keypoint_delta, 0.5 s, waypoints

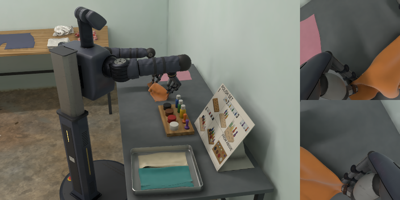R 122 1016 1849, -34 92 -18, 73 38 56, 0, tips 17 33 124, 24 45 124, 6 43 124, -10 43 56, -22 42 51. L 23 1024 2011, -34 92 -18, -88 -38 -28, 0, tips 15 -34 125, 25 -49 125, 8 -49 126, -10 -43 56, -22 -42 51. Base. Camera 1070, -1 50 86, 100 1 0

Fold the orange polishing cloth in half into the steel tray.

R522524511497499498496499498t500517494i496493497m499494497r500500500l500500500 L519519510496498498496498498t503475490i496511495m496512493r499500500l501501501 B500500500
